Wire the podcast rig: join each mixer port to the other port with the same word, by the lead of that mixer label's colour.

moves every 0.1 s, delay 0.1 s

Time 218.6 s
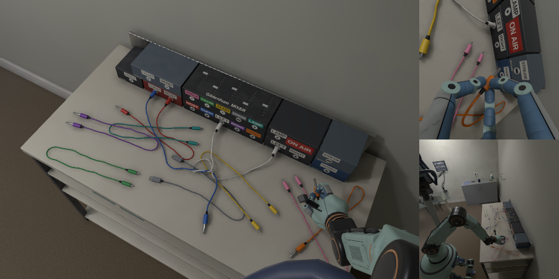C559 R579739352502566575588462530009t500486646i508505644m488508647e565620271

R505507509500519500500t500503499m503496499
R506515511500519500500t500504499m504495498
R507521513500519500500t500505498i498499499m505494497
R508525515500517500500m506494496
R509525516500514499500t500506497i497498498m507493496
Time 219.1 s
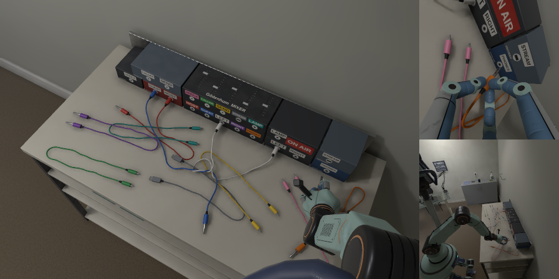C559 R583746358527566570593463498008t500486646i507504644m488508647e559626278

R509521516500510499500t500507497i496498498m508493495
R509516515500505500500
R507510511500502500500t500506497i499499499m507493496
R505504507t500504498i501500501m505494497
hold
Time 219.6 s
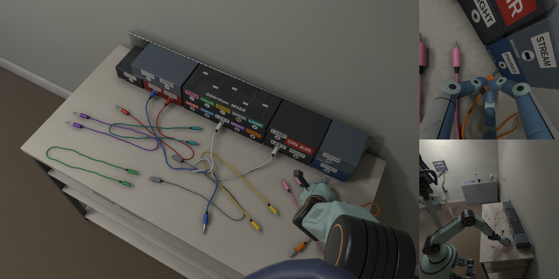C559 R587755366536566566592463487006t500487646i505503643m488509647e558637286

R501500501
hold
hold
R501499501
R503499503
R504499505501501500500
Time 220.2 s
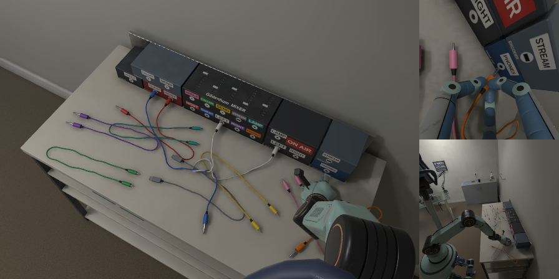C559 R588755367536566566592462487007t500487646i506503644m488509647e558638286

R504500506
R502501507502503499500
R502503507504504498500
R501504504503503498500
R501504501502502499500
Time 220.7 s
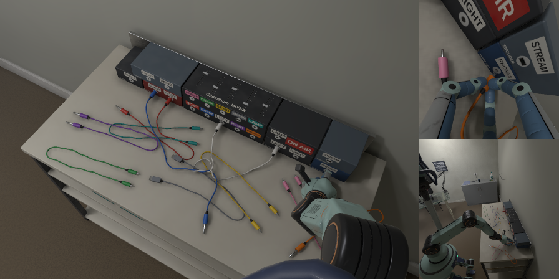C559 R590756370540563567591462481007t500487646i506503644m488509647e558641287

R501502501501501499500
Rt500506497i498499498m506493496
Ri497499498
Rt500507497i496498497m508492495
Rt500505498i497498498m506494497
R501503500503499498500t500502499i499499500m502498499
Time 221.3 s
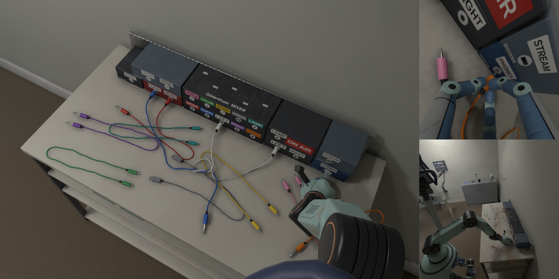C559 R590756370542561567590461480007t500487645i507503644m488508647e557642288

R501505499506497496500t500499500i501501501m499501500
R500506499507496496500t500498500i503501501m498501500
R500506499506496496500i502501500
R500505499504497497500
hold
